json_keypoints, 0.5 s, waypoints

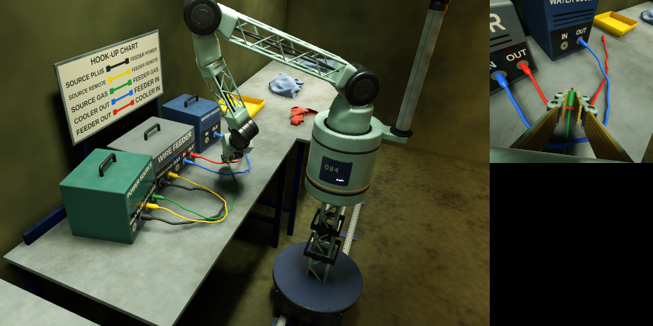R 111 -511 68, -48 -44 -76, -68 74 0, 16. Base. Camera 1498 154 1006, -78 -32 -53, -41 91 4
{"arm": {"points": [169.0, -457.7, 158.8, 123.4, -524.2, 68.1, 98.9, -497.5, 68.1]}, "base": [0.0, 0.0, 0.000]}

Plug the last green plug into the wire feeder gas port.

{"arm": {"points": [254.4, -462.7, 176.2, 243.2, -542.3, 86.0, 216.1, -533.3, 85.9]}, "base": [0.1, 0.0, 0.000]}
